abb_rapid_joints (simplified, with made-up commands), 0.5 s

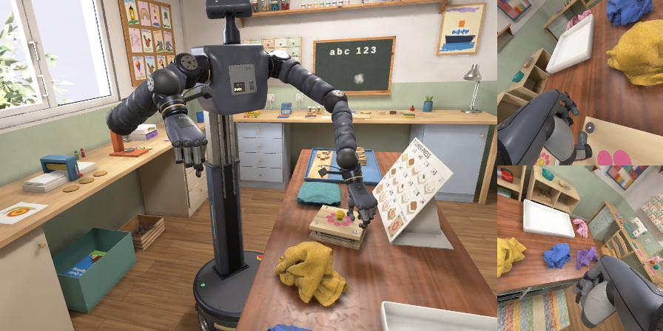R joints 37 59 -17 94 57 -78 12, 577 -447 375, 0 -1 -100, 100 0 0, 0, tips 21 44 80, 17 48 125, 6 43 74, -10 40 66, -22 39 60. L joints 63 14 -100 52 49 -30 45, 661 60 82, 0 0 -100, -94 34 0, 18, tips 17 -24 107, 17 -70 108, 6 -43 74, -10 -40 66, -21 -39 59. Torso joints 874. Base. Camera 1212 -726 629, -78 52 -34, 57 82 -5
T_ROB_R: MoveAbsJ [37.1,59.4,-16.7,93.8,57.3,-77.9,11.9], v10, fine, tool0;
T_ROB_R: g_MoveTo 0.0;
T_ROB_R: Set_thumb [20.8,44.2,80.5];
T_ROB_R: Set_index [17.2,48.0,124.6];
T_ROB_R: Set_middle [6.2,43.4,74.4];
T_ROB_R: Set_ring [-10.2,40.2,66.3];
T_ROB_R: Set_little [-21.9,39.0,59.8];
T_ROB_L: MoveAbsJ [63.3,13.7,-100.3,52.1,48.8,-30.0,45.3], v10, fine, tool0;
T_ROB_L: g_MoveTo 17.9;
T_ROB_L: Set_thumb [16.7,-23.9,106.8];
T_ROB_L: Set_index [16.9,-70.1,108.1];
T_ROB_L: Set_middle [6.4,-43.5,74.1];
T_ROB_L: Set_ring [-9.5,-39.9,65.8];
T_ROB_L: Set_little [-21.4,-39.2,59.0];
Set_torso [874.1];
Set_base [0.0,0.0,0.0];

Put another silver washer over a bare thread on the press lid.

T_ROB_R: MoveAbsJ [37.0,59.3,-16.7,93.8,57.2,-77.8,11.8], v10, fine, tool0;
T_ROB_R: Set_thumb [20.7,44.1,80.4];
T_ROB_R: Set_index [16.9,47.8,124.7];
T_ROB_R: Set_middle [6.1,43.8,74.0];
T_ROB_R: Set_ring [-10.4,39.6,67.0];
T_ROB_R: Set_little [-21.8,39.0,59.7];
T_ROB_L: MoveAbsJ [66.5,30.4,-98.6,74.7,40.9,-38.9,56.8], v200, fine, tool0;
T_ROB_L: g_MoveTo 18.0;
T_ROB_L: Set_thumb [16.6,-23.9,106.8];
T_ROB_L: Set_index [16.2,-69.7,108.0];
T_ROB_L: Set_middle [6.4,-43.5,73.8];
T_ROB_L: Set_little [-20.9,-38.8,59.3];
